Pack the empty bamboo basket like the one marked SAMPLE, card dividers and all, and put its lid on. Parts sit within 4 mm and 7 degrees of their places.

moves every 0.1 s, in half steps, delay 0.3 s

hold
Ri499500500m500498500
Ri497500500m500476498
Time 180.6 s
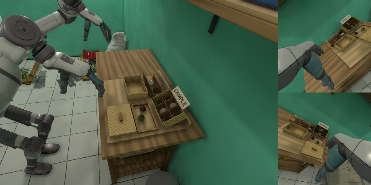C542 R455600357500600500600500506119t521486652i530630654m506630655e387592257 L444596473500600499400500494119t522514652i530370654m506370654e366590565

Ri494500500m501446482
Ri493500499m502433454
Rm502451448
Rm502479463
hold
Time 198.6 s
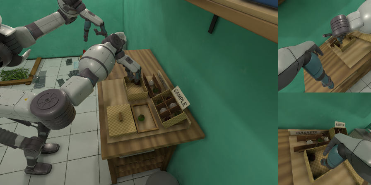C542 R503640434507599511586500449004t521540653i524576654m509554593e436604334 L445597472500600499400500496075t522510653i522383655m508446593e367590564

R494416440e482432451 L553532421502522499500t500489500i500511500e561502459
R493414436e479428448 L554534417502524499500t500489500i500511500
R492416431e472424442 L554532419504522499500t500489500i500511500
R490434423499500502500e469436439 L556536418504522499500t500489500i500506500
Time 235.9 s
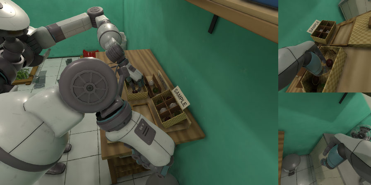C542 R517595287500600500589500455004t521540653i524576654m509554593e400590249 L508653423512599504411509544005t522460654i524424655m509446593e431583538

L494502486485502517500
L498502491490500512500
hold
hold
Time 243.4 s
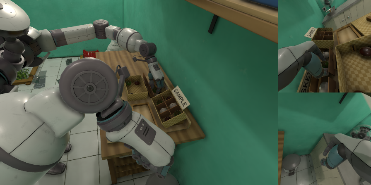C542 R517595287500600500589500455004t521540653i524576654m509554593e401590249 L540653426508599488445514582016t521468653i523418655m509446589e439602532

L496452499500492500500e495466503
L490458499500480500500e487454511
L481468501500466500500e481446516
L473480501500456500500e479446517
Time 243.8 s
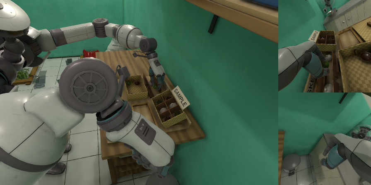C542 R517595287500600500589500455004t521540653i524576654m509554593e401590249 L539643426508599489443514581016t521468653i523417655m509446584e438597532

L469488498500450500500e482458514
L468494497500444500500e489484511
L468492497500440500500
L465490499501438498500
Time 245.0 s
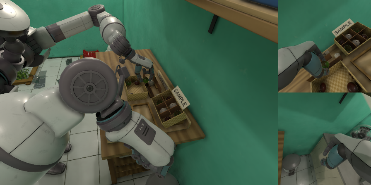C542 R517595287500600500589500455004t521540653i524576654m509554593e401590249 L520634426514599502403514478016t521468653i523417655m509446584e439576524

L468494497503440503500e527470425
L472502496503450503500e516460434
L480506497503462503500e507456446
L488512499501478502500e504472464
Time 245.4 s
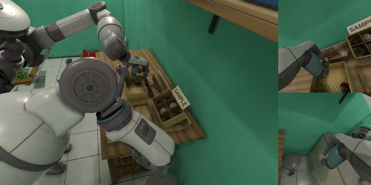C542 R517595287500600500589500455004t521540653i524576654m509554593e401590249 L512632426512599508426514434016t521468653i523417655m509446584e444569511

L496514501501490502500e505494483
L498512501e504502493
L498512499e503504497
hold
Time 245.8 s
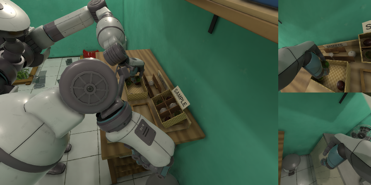C542 R517595287500600500589500455004t521540653i524576654m509554593e401590249 L509634426510599511440514421016t521468653i523417655m509446584e445563503

hold
hold
hold
hold
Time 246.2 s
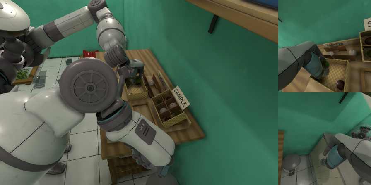C542 R517595287500600500589500455004t521540653i524576654m509554593e401590249 L509636426509599511440514421016t521468653i523417655m509446584e446564503

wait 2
L500508500
L498520499
L498536499500502500500
L499546498
L499550498e509522496
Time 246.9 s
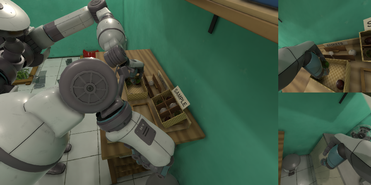C542 R517595287500600500589500455004t521540653i524576654m509554593e401590249 L509637426509599511440514421016t521468653i523417655m509446584e446565503

L500548500e507516496
L500538500
L500528500
L499518502
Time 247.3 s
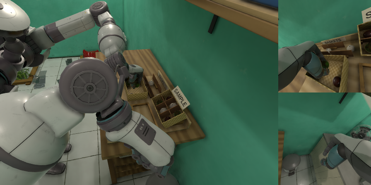C542 R517595287500600500589500455004t521540653i524576654m509554593e401590249 L508647425509599511439514422016t522468653i523417655m509446584e448570502

L500508500
L500502500
hold
hold
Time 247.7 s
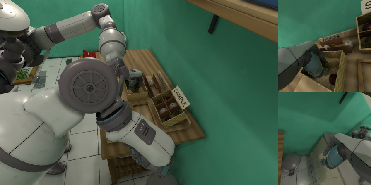C542 R517595287500600500589500455004t521540653i524576654m509554593e401590249 L509652425509599511439514422016t521468653i523417655m509446584e449572502

Lt500498500i500503500
Lt501500500i500501500
Lt500501500i500499500
hold
Lt500501500i500499500
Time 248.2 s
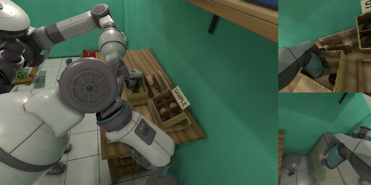C542 R517595287500600500589500455004t521540653i524576654m509554593e401590249 L508652425509599511439514422017t521468653i523417655m509446584e449572502

Li500499500
Lt500505500i499495500
Lt500504500i499496500
Lt500502500m500500503
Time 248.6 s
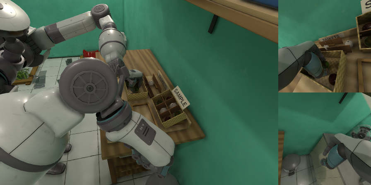C542 R517595287500600500589500455004t521540653i524576654m509554593e401590249 L508652425509599511439514422019t522470653i523415655m509446584e449572502

Lm500500506
Lm500500507
Li500500499m500500503
L496500505496506501500m500500503
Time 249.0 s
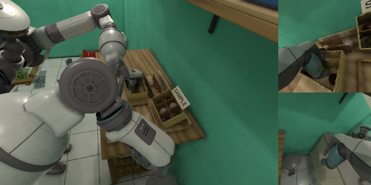C542 R517595287500600500589500455004t521540653i524576654m509554593e401590249 L508652425509599511439514422024t521473653i522411655m509446586e449572502

L491500516489516501500
L487500523482522503500
L484500527480524505500
L488500520484520504500
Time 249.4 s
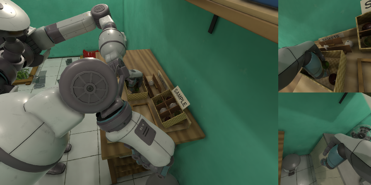C542 R517595287500600500589500455004t521540653i524576654m509554593e401590249 L508652426509599509437512423024t522473653i522412654m509446591e447573507

L493500509491510502500
hold
Lm500500501
hold
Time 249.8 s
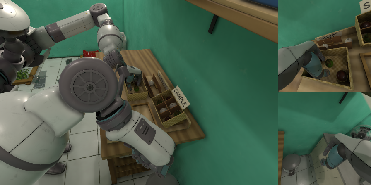C542 R517595288500600500589500455004t521540653i524576654m509554593e401590249 L505652430507600496426502433024t522473653i522411654m509446592e441575520

L499502502498502499500t500496500i500502500
L498502506496506501500t500492500i501506501e490496514
L495500509496508501500t500489500i501509501
L493498509495508503500t500489500i501511500
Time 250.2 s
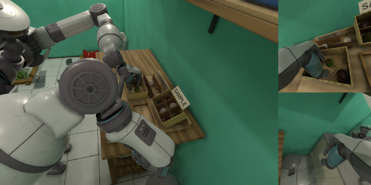C542 R517595287500600500589500455004t521540653i524576654m509554593e401590249 L505652430507600495425502433024t522473653i522411654m509446593e441575521

L496500505495506503500t500490500
Lt500496500i501507500
Li501503500
L500500500t500497499i501505499m500500498
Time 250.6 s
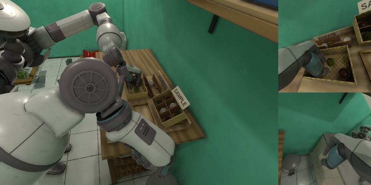C542 R517595287500600500589500455004t521540653i524576654m509554593e401590249 L504652431505600492422498438007t522461654i523422655m509446593e438575525

Lt500499500i500502500m499500500
Lt500498499i500502499
Lt500496499i500504499m500500497
Lt500499500i500500501m500499500
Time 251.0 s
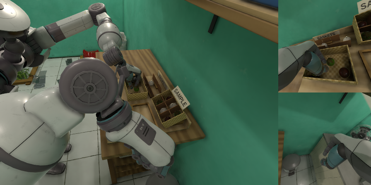C542 R517595287500600500589500455004t521540653i524576654m509554593e401590249 L504652431505599491421498438000t522457653i524427655m509446592e438575525

Li500499501
Lm500500502
hold
hold
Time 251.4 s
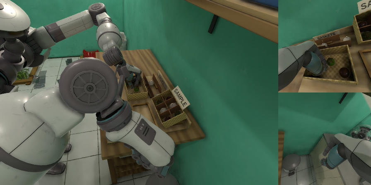C542 R517595287500600500589500455004t521540653i524576654m509554593e401590249 L504652431505599491421498438000t522455653i524428655m508445592e438575525

L503500497501498498500
L505500491499494498500
L508502486497492497500
L512502480497490497500
L512502478497488495500
L513502477497486495500
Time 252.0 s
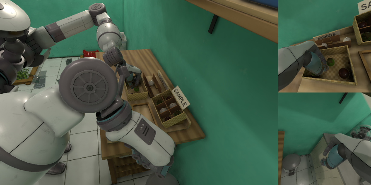C542 R517595287500600500589500455004t521540653i524576654m509554593e401590249 L505652430506599490423498436000t522456653i524428655m508446593e440576523

L513502477497486495500
L512502478497488495500
L510502480497490495500
L509502484499490496500e510494478
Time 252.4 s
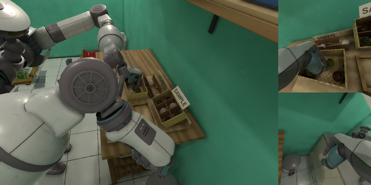C542 R517595287500600500589500455004t521540653i524576654m509554593e401590249 L508653425510599488430499429000t522456653i524428655m508446593e443577517

L508502488499492498500
hold
hold
hold
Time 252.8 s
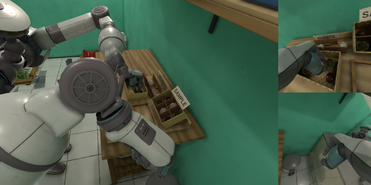C542 R517595287500600500589500455004t521540653i524576654m509554593e401591249 L510653421514598488435500424000t522456653i524428655m508446593e446577513

hold
hold
hold
hold
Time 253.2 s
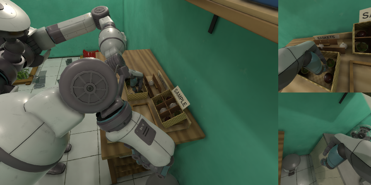C542 R517595287500600500589500455004t521540653i524576654m509554593e401590249 L510653421514598488436500423000t522456653i524428655m508446593e446577512

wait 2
L502500499
L504500495
L504500495
L504500495
L503500497
L502500499
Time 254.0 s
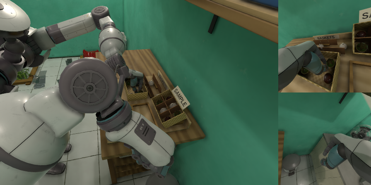C542 R517595287500600500589500455004t521540653i524576654m509554593e401591249 L511653420514598488436500423000t522456653i524428655m508446593e446577512

L500498500
L497494503
L496484505
L499466504
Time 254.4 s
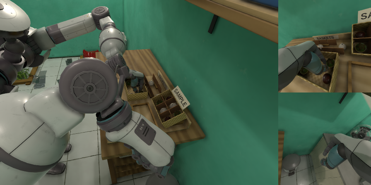C542 R517595287500600500589500455004t521540653i524576654m509554593e401591249 L512653420514598488436500423000t522456653i524428655m508446593e447577511

L500450500
L501450496e492472498
L504462495e495476495
L503480497
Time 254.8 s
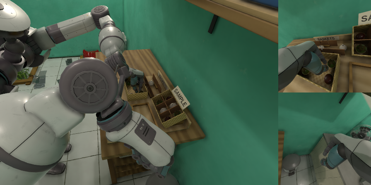C542 R517595287500600500589500455004t521540653i524576654m509554593e401591249 L511648421514598487436500423000t522456653i524428655m508446593e445574512

hold
hold
L500500500
hold
